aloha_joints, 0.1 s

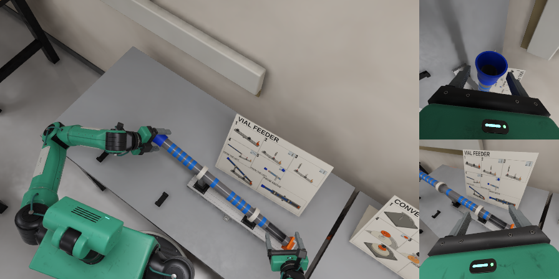R joints 100 138 -75 129 -54 60 -31, 296 -545 286, 80 29 -53, 34 -94 -1, 90. L joints 68 25 -53 127 -125 88 138, 516 -19 241, 52 -53 -67, 56 -38 73, 85. Torso joints 584. Base. Camera 17 -361 1517, 40 12 -91, 31 -95 1
[1.192, 0.432, -0.926, 2.221, -2.182, 1.544, 2.403, 0.77, 1.743, 2.401, -1.312, 2.245, -0.945, 1.044, -0.533, 0.82, 0.584, 0.000, 0.000, 0.000]

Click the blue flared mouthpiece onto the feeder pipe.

[1.224, 0.453, -0.908, 2.250, -2.136, 1.562, 2.426, 0.77, 1.743, 2.402, -1.313, 2.245, -0.945, 1.044, -0.534, 0.82, 0.585, 0.000, 0.000, 0.000]
